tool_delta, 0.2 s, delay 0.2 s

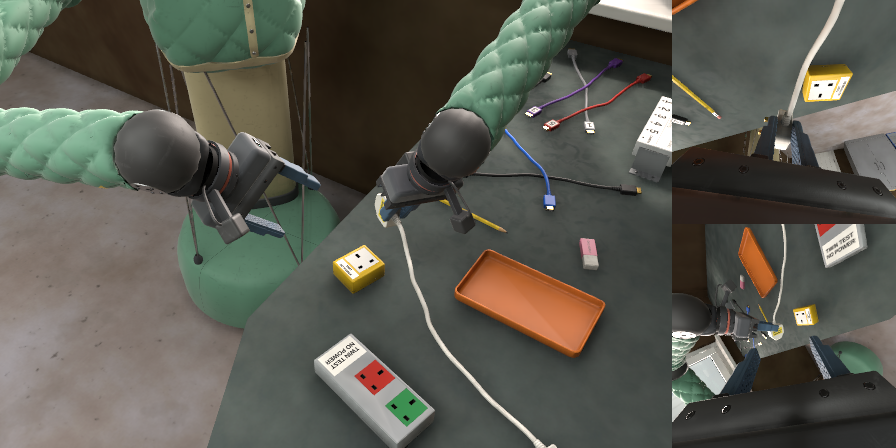R -72 549 605, 61 71 36, -61 71 -36, 70. L 76 672 723, -31 88 35, -91 -17 -39, 20. Camera 769, -2 69 72, 100 3 0

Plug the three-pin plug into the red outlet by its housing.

R501500535500500500500 L521544475467503509480
